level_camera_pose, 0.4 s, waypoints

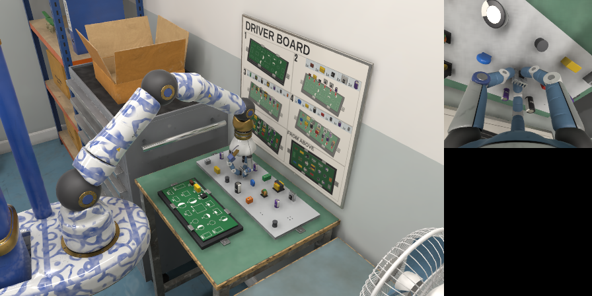R 68 856 1159, 0 100 2, -54 -1 84, 14, tips 0 -15 146, 13 7 146, -14 8 146. Base. Camera 879, 0 55 84, 100 1 0
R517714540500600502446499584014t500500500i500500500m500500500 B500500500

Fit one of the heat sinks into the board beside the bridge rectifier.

R512707532500600501446499584000t500501500i497499499m504499498
